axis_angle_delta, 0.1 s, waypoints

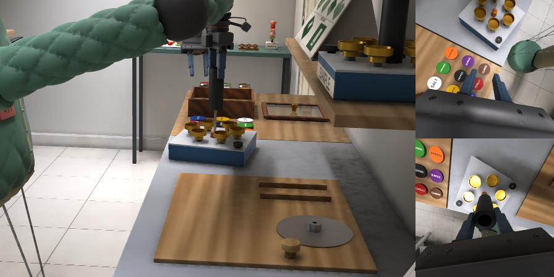R 641 327 244, 1 0 -100, 50 -87 1, 43. L 571 599 198, 12 -47 -88, -97 -25 1, 37. Base. Camera 712 -1442 547, -5 96 -27, 100 6 3

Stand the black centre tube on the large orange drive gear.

right position: -0.1 0.0 -4.1; rotation: 0.37 0.30 0.88 1.0; gripper: 3.2
left position: 0.0 0.0 0.0; rotation: 0.23 0.03 -0.97 0.2
base: 0.0 0.0 0.0
